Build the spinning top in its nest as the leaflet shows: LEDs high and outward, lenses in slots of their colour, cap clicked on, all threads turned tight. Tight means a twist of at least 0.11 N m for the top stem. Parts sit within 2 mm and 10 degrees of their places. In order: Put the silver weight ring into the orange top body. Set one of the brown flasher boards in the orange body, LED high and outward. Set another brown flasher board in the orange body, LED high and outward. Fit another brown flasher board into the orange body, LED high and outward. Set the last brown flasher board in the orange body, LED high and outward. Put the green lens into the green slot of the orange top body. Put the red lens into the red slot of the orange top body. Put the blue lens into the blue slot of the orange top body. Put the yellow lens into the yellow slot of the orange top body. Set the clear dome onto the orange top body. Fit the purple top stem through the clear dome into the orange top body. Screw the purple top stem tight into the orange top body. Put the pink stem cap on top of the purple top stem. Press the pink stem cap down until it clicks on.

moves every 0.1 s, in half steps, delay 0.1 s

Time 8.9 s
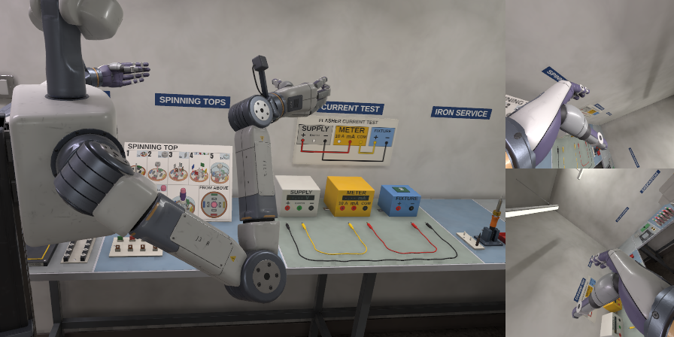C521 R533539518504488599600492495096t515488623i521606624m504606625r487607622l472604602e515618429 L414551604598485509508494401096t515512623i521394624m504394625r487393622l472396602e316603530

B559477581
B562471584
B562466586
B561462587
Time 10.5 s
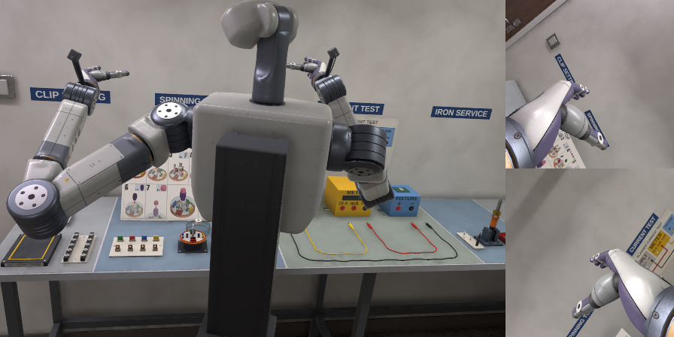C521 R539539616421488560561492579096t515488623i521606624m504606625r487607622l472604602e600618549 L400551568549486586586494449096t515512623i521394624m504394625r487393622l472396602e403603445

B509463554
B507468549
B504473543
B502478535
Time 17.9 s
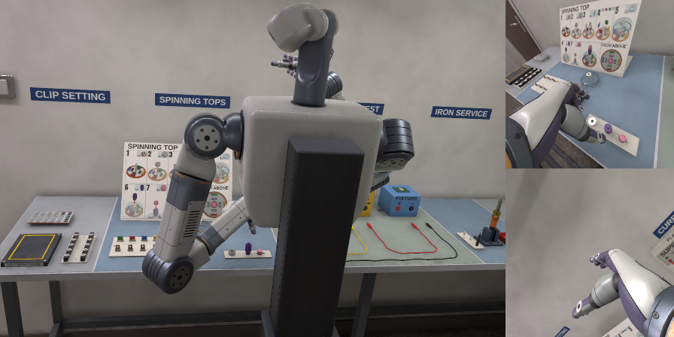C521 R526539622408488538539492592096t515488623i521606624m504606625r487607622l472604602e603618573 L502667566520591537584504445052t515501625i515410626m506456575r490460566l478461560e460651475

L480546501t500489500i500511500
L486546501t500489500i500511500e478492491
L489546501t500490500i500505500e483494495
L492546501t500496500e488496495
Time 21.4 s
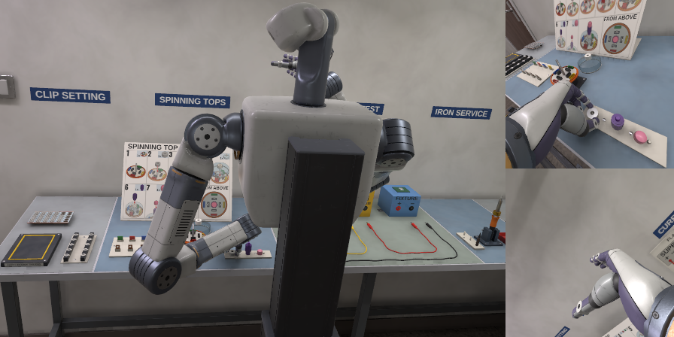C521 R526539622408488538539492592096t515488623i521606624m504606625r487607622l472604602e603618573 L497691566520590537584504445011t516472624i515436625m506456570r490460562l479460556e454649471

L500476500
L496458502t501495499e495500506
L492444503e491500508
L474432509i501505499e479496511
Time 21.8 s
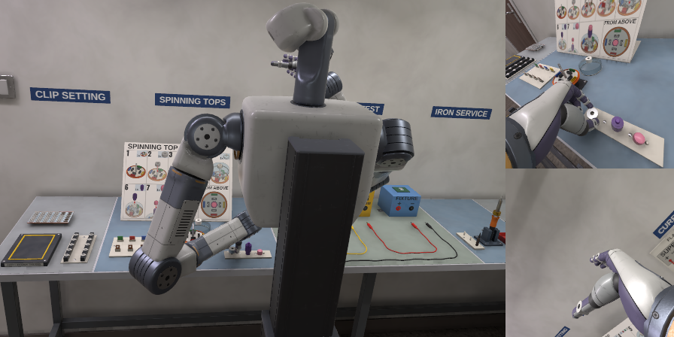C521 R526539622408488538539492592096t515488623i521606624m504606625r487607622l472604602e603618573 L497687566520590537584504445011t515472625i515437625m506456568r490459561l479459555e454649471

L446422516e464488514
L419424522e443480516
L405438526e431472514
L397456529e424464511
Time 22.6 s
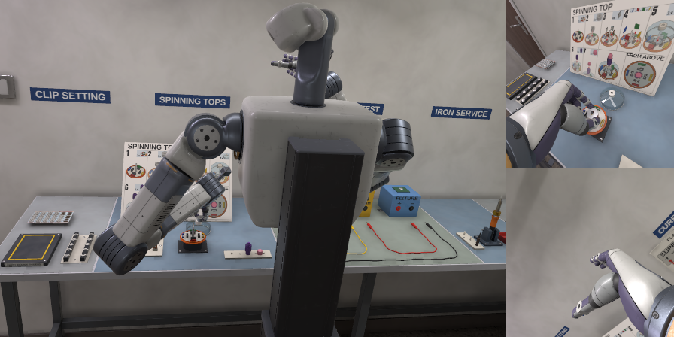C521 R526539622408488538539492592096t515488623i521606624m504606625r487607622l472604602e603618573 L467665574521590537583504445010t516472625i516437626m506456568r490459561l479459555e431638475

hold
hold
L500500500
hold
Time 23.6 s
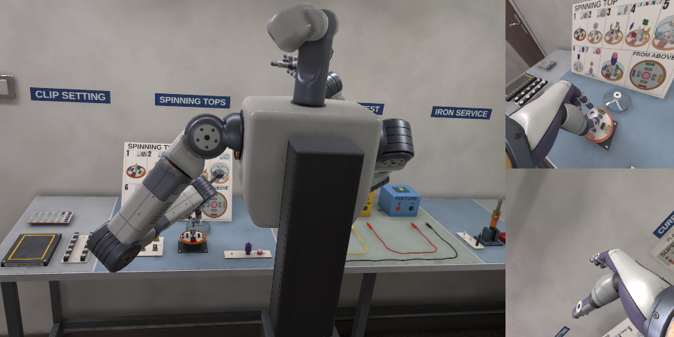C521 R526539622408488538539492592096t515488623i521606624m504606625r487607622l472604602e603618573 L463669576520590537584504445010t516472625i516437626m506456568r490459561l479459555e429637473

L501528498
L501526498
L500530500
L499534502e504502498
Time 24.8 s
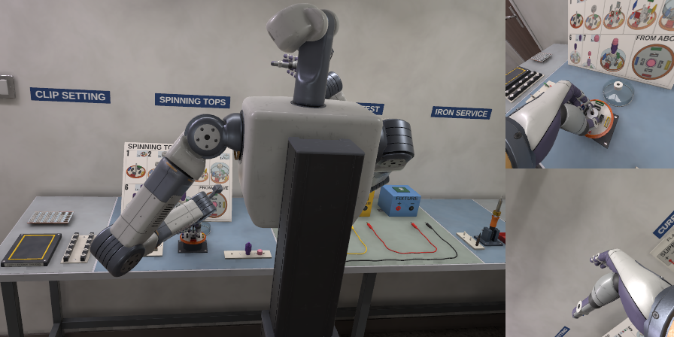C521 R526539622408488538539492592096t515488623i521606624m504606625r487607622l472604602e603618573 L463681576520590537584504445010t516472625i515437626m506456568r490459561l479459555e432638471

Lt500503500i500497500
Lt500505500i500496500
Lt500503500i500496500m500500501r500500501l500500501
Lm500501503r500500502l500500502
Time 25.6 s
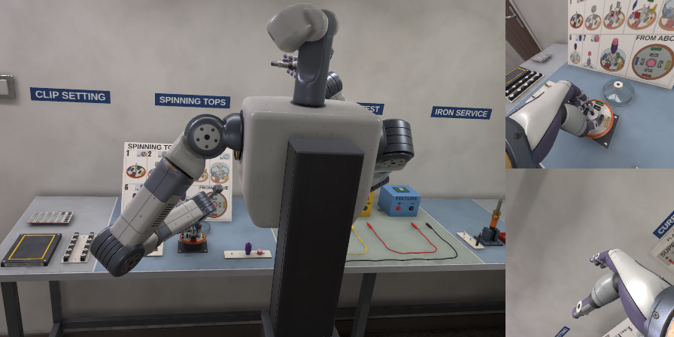C521 R526539622408488538539492592096t515488623i521606624m504606625r487607622l472604602e603618573 L463681576520590537584504445016t515475625i516431626m506457572r490459563l478459557e432638471

L496450499500498500500r499500502l500501501
L487446494500492500500m500499502
L456456480499466502500e507502495
L424480462496438502500l501500501e529516488
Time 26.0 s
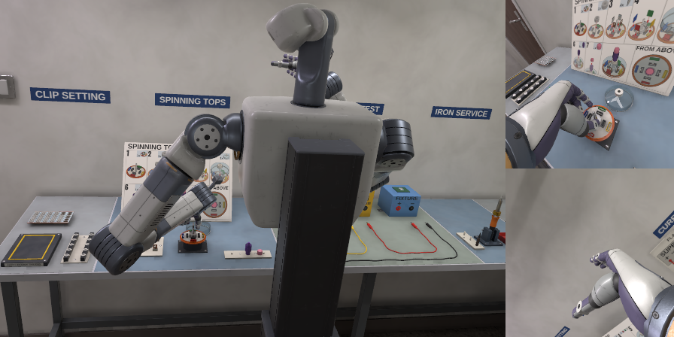C521 R526539622408488538539492592096t515488623i521606624m504606625r487607622l472604602e603618573 L461672575519590538585504447016t515475625i516431626m506457574r490459565l478460558e431637472

L403512452496416502500e550528485
L401544453496412502500r500501501l501501501e562534490
L415566460497426500500e555528495
L436576470497446500500e542522497
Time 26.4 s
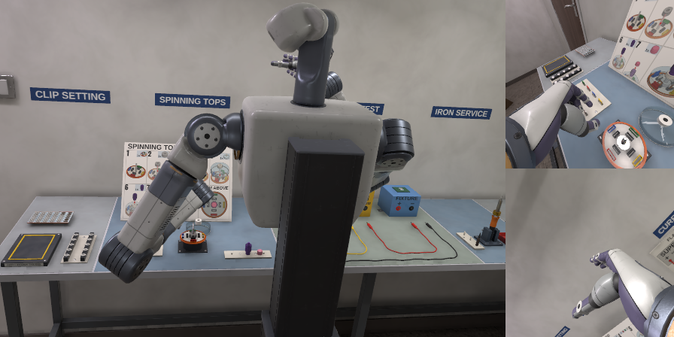C521 R526539622408488538539492592096t515488623i521606624m504606625r487607622l472604602e603618573 L443673567498591540600504495016t515475625i516431626m506456574r490460566l479461559e439642469

L462566483499470502500
L485544492499490502500
L498522499
L500508500
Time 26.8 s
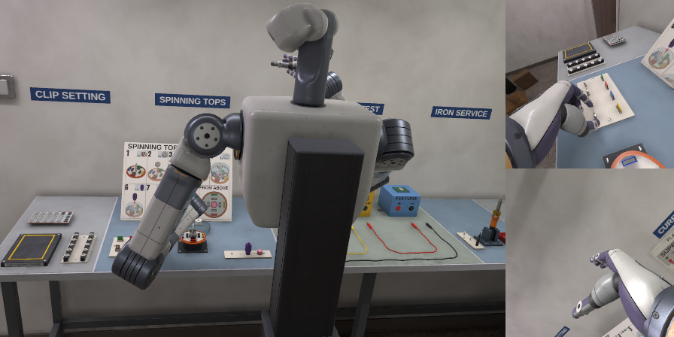C521 R526539622408489538539492592096t515488623i521606624m504606625r487607622l472604602e603618573 L434686563488592538598504520016t515475625i516431626m506456574r490460567l479461560e445645469

hold
hold
L500506500500498500500t500496499i500503499r500500499
L499512502500496500500t500493498i500507498m500500497r500500497l500499498
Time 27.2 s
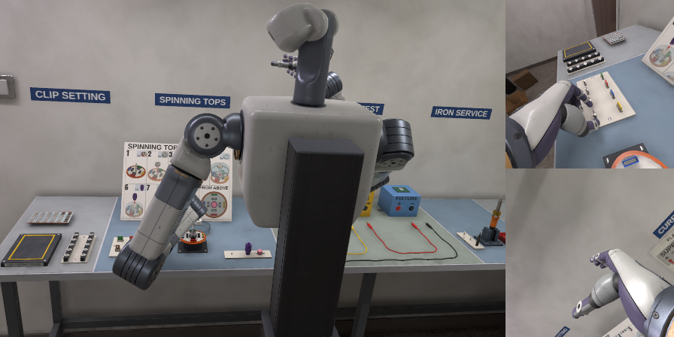C521 R526539622408488538539492592096t515488623i521606624m504606625r487607622l472604602e603618573 L434687563488592538598504520016t515475625i516431626m506456574r490460566l479461560e445645469

L499516502500496500500t500497500i500502500m500500499r500500499l500499500
L499514502500496500500t500496499i500503499m500500498r500499499l500500499
L499508502i500502500m500500497r500499498l500500497
Lt500501500i499500500m500500502r500500501l500500501
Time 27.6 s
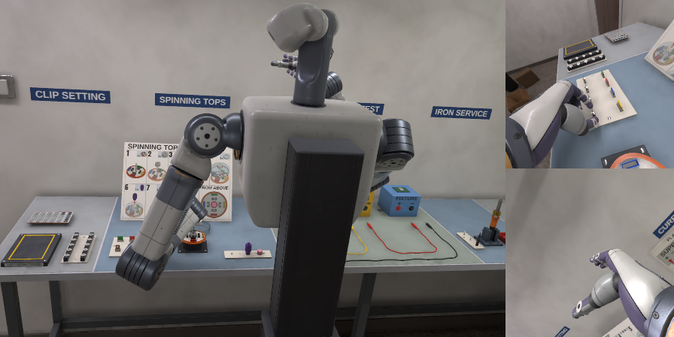C521 R526539622408488538539492592096t515488623i521606624m504606625r487607622l472604602e603618573 L433690563487592537597504523008t515469623i516436624m506456572r490460565l479461558e447646469

Lt500498500i500502500m500500501r501500500l501500500
Lt500504501i500497501m500500503r500500502l501500502
Lt500502501i500499501m500500501
Lt500498501i500503501l500500501
hold
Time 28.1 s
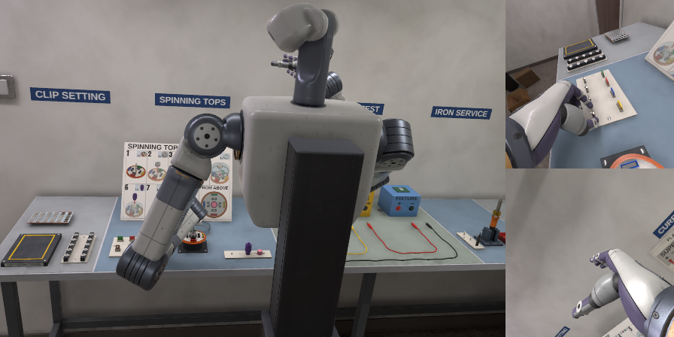C521 R526539622408488538539492592096t515488623i521606624m504606625r487607622l472604602e603618573 L433690563487592537597504523010t515471624i515435626m507457574r490460566l479461559e447646470

Lt500495500i500506500
Lt500495500i501507500
Lt500497500i501507500
Lt500498499i500503499
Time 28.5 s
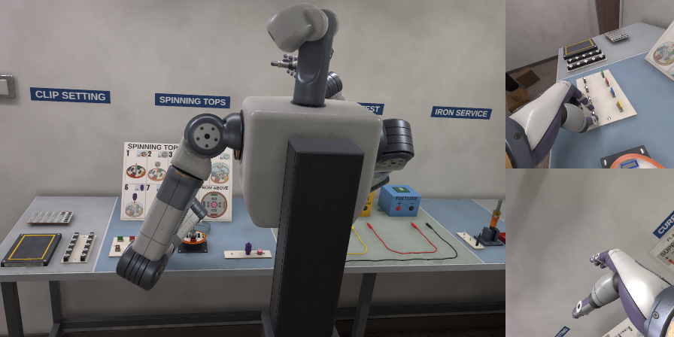C521 R526539622408488538539492592096t515488623i521606624m504606625r487607622l472604602e603618573 L433690563487592537597504523003t515467625i516441627m507457574r490460566l479461559e447646470

Lm500500499r500500499l500500499
hold
Lr500500498
hold
hold
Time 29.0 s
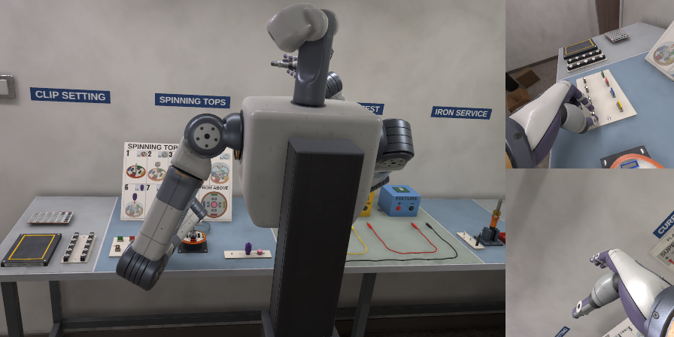C521 R526539622408488538539492592096t515488623i521606624m504606625r487607622l472604602e603618573 L433690563487592537597504523003t515467624i516441626m507457573r490460564l478461558e447646470

L502486501
L504468501
L520448504e496500510
L545434510503502500500e505506518
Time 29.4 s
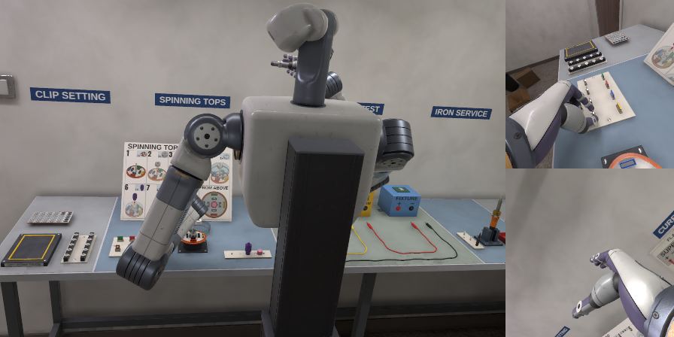C521 R526539622408488538539492592096t515488623i521606624m504606625r487607622l472604602e603618573 L434686563487592537597504523003t515467624i516441626m507457573r490460564l478461558e447646470

L580434517507504501500e527518529
L609446524510506501500e566532531
L618472526511506502500e603536522
L608496523509504502500e599526515
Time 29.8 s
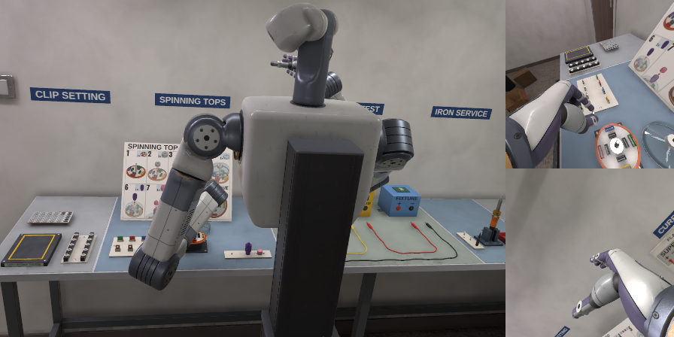C521 R526539622408488538539492592096t515488623i521606624m504606625r487607622l472604602e603618573 L452673567488590542598503520003t515467624i516441626m507457573r490460564l478461558e453649475

L570518514506502502500
L533526508
L507522501
L500510500501502498500
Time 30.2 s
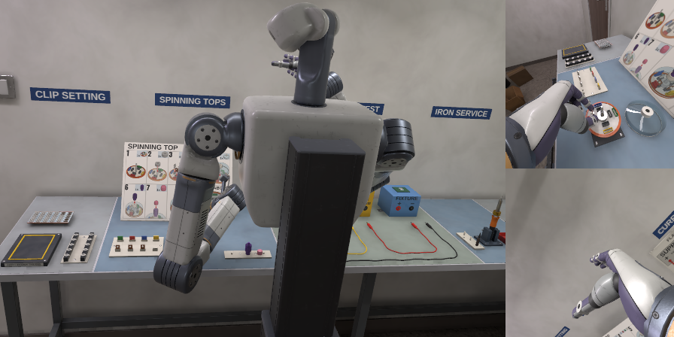C521 R527539622408488538539492592096t515488623i521606624m504606625r487607622l472604602e603618573 L464676570487588546598504519003t515467624i516441626m507457573r490460564l478461558e466653477

hold
hold
hold
L500500500
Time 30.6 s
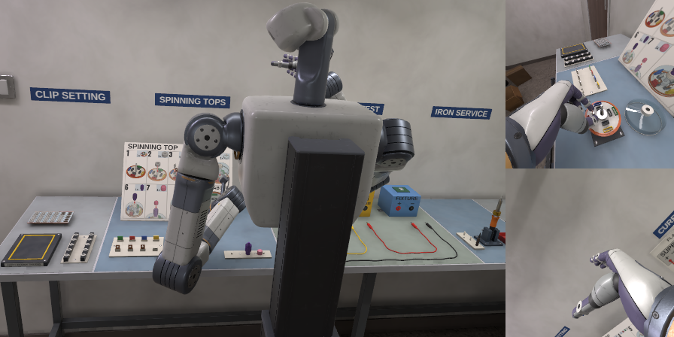C521 R527539622408488538539492592096t515488623i521606624m504606625r487607622l472604602e603618573 L464677570488588546598504519003t515467624i516441626m507457573r490460564l478461558e466652476

hold
L500504500
L502508501
L502508501
L500506500
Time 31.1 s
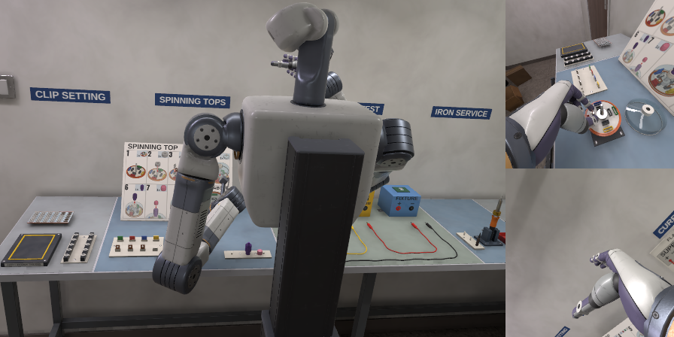C521 R526539622408488538539492592096t515488623i521606624m504606625r487607622l472604602e603618573 L464678570488588546598504519003t515467624i516441626m507457573r490460564l478461558e466652476

L500504500
hold
L499502502
hold
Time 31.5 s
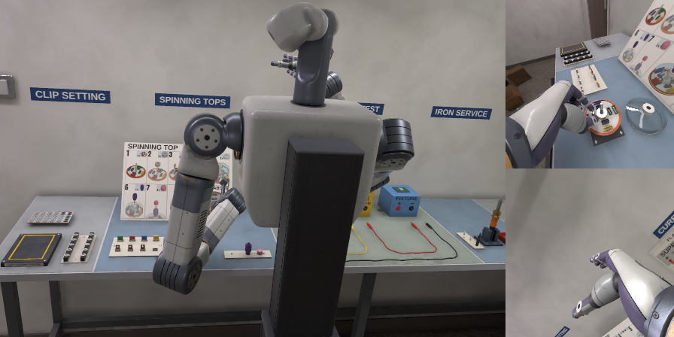C521 R526539622408488538539492592096t515488623i521606624m504606625r487607622l472604602e603618573 L464679570488588546598504519003t515467624i516441626m507457573r490460564l478461558e467652476

L500500500
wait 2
L500502500
L500504500
L500504500
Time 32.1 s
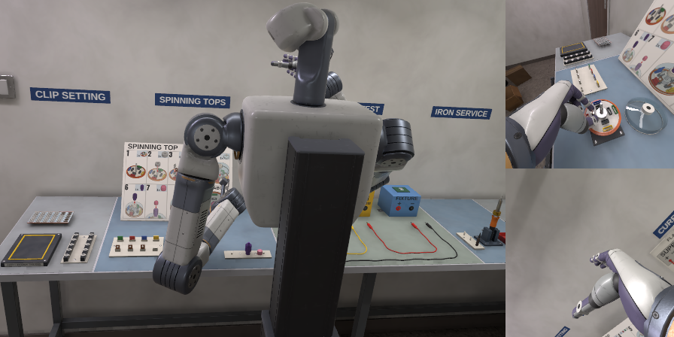C521 R526539622408488538539492592096t515488623i521606624m504606625r487607622l472604602e603618573 L464679570488588546598504519003t515467624i516441626m507457573r490460564l478461558e467652476

L500504500
hold
hold
hold
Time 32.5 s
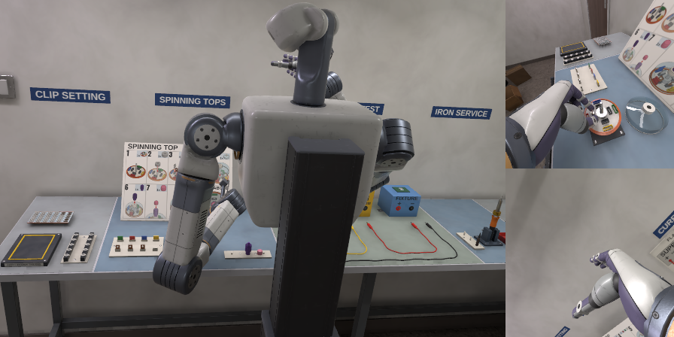C521 R526539622408488538539492592096t515488623i521606624m504606625r487607622l472604602e603618573 L464680570488588546598504519003t515467624i516441626m507457573r490460564l478461558e467652476

L501502498
L501504498
L500506500
L500506500
L500506500
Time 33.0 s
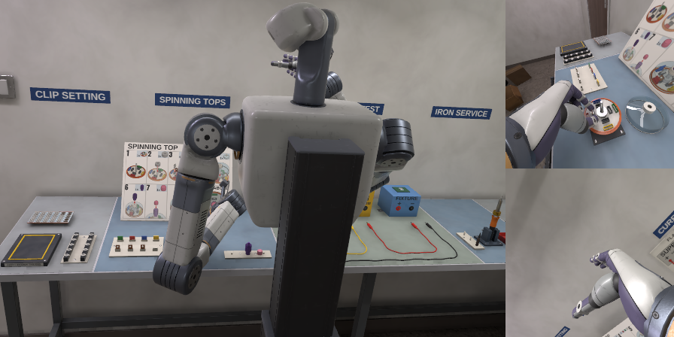C521 R526539622408488538539492592096t515488623i521606624m504606625r487607622l472604602e603618573 L464680570488588546598504519003t515467624i516441626m507457573r490460564l478461558e467652476

L500504500
hold
hold
Lt500499500i500501500
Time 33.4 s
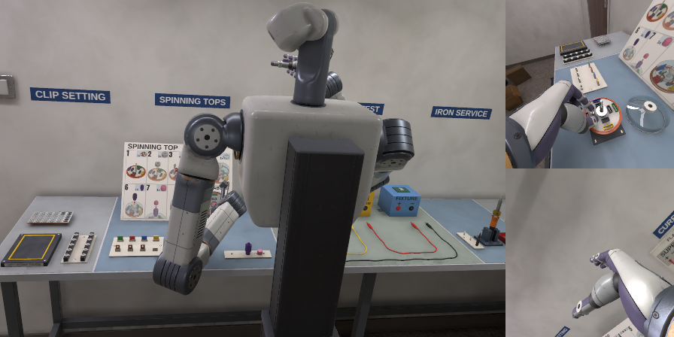C521 R526539622408488538539492592096t515488623i521606624m504606625r487607622l472604602e603618573 L464681570488588546598504519003t515467624i516441626m507457573r490460564l478461558e467652476

Lt500499500i500499500
Lt500502500i500498500
Lt500504500i499496500
Lt500506500i499494500r500500501
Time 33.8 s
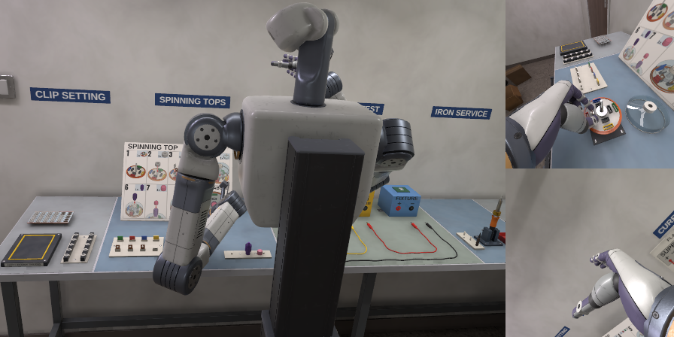C521 R526539622408488538539492592096t515488623i521606624m504606625r487607622l472604602e603618573 L464681570488588546598504519004t515468625i516440626m507457573r490460564l478461558e467652476

Lt500502500m500500501l500500501
Li500498500r500500502
hold
L500492500i500500499
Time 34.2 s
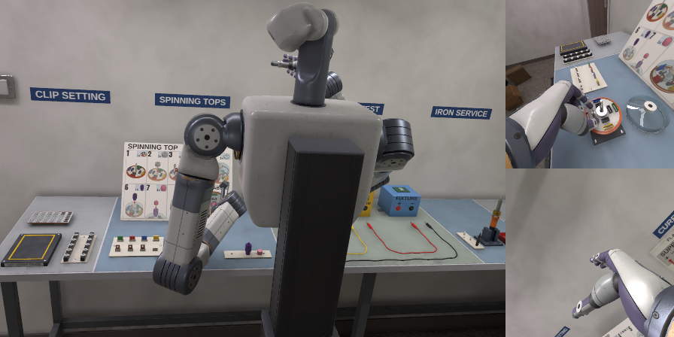C521 R526539622408488538539492592096t515488623i521606624m504606625r487607622l472604602e603618573 L464681570488588546598504519011t515471625i515435626m507456574r490460565l478461559e467652476

L500476500
L484464497498500499500l501500500
L455464490497498500500e470496498
L421476484494498500500e450488488
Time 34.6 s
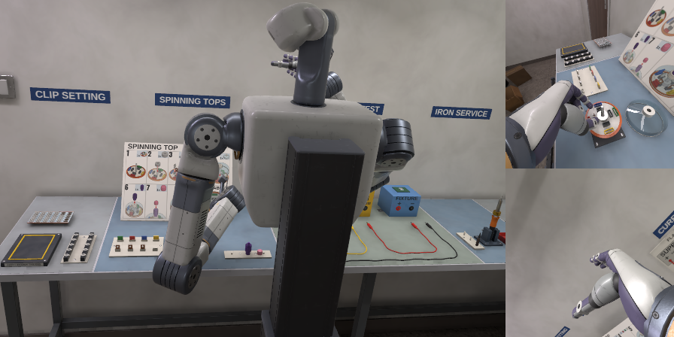C521 R527539622408488538539492592096t515488623i521606624m504606625r487607622l472604602e603618573 L462676570488588546598503519010t515471625i515435625m507456574r490460566l479461559e466652476

L394490478493498499500e436480476
L378506475491498498500e434474466
L376522474493498499500e437472463
L389534477493498499500e447472467
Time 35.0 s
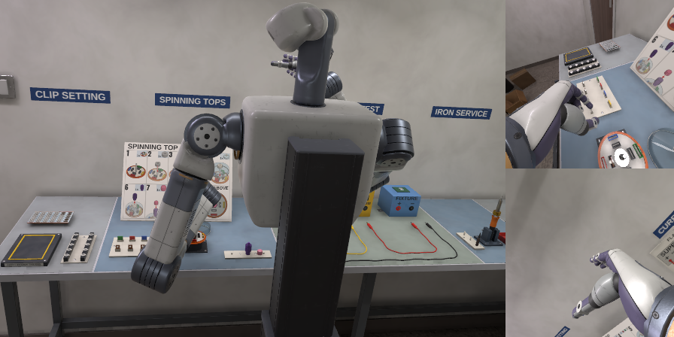C521 R526539622408488538539492592096t515488623i521606624m504606625r487607622l472604602e603618573 L440675565489591541598503520010t515471624i515435625m507456574r490460566l479461559e455649471

L410548482494498500500e460478473
L440550487e478486483
L470542492
L491526498
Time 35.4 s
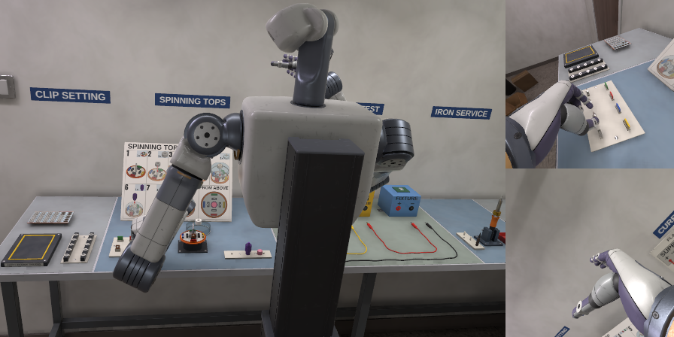C521 R526539622408489538539492592096t515488623i521606624m504606625r487607622l472604602e603618573 L424685561488592538598504521010t515471624i515435625m507456574r490460566l479461559e446644466

hold
L503504500
L503500500498500499500
L500500500
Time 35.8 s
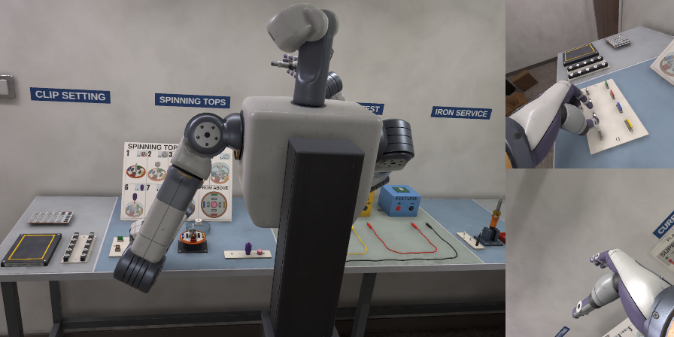C521 R526539622408488538539492592096t515488623i521606624m504606625r487607622l472604602e603618573 L424687561488592538598504521010t515471624i515435625m507456574r490460566l479461559e446644465

hold
hold
hold
L500506500
L502512501
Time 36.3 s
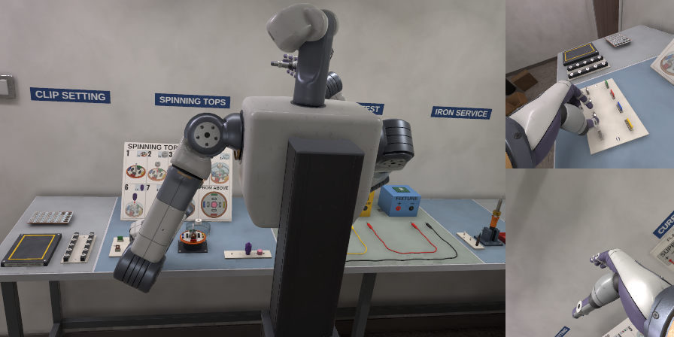C521 R526539622408488538539492592096t515488623i521606624m504606625r487607622l472604602e603618573 L424687561489592537598504521010t515471624i515435625m507456574r490460566l479461559e446644465

L502514501
L499510502
L499506502
hold
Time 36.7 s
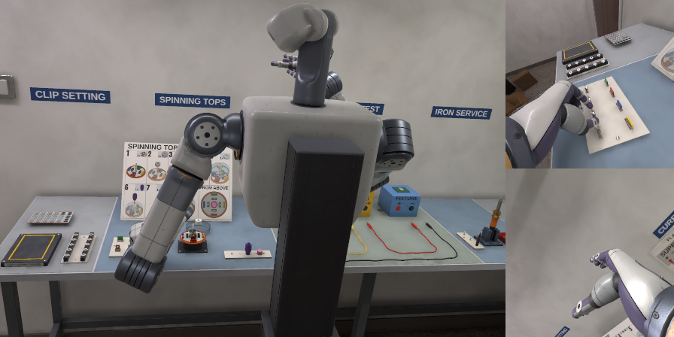C521 R526539622408488538539492592096t515488623i521606624m504606625r487607622l472604602e603618573 L424689561489592537598504521010t515471624i515435625m507456574r490460566l479461559e447645465

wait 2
Lt500495500i500504501
hold
Lt500495500i501505500
Lt500495500i501507500
